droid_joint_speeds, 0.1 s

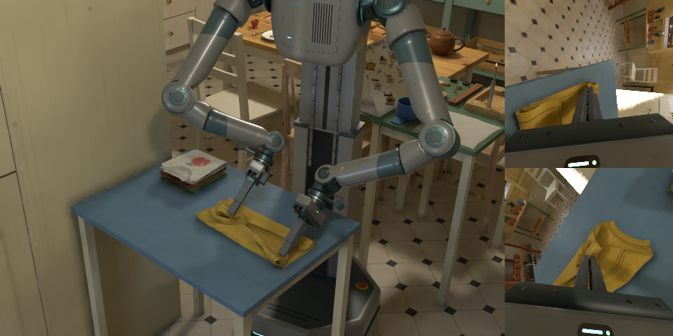R joints 45 18 -120 107 -7 -103 11, 446 -104 838, 74 -19 -64, -67 -32 -67, 4. L joints 38 36 -97 101 -22 -56 5, 566 131 833, 76 -20 -62, 59 -17 79, 2. Torso joints 931. Base. Camera 1986 737 1977, -78 -39 -49, -45 89 1

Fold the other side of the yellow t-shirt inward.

[0.02, 0.01, 0.02, -0.06, 0.02, 0.08, -0.01, 0.99, -0.01, 0.00, 0.00, -0.01, -0.02, 0.01, 0.01, 1.00, 0.000, 0.000, 0.000, 0.00]
